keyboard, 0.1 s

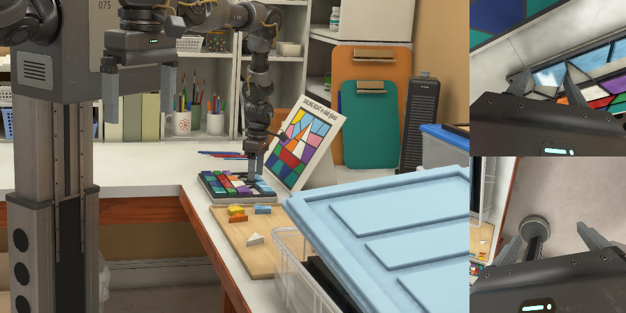R -135 205 1038, 0 100 0, -59 0 -81, 110. L 98 630 2188, 0 100 0, -37 0 -93, 67. Base. Camera 673, 1 25 97, 100 -5 0

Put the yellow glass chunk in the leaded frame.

L> a1 r8 s5 e1
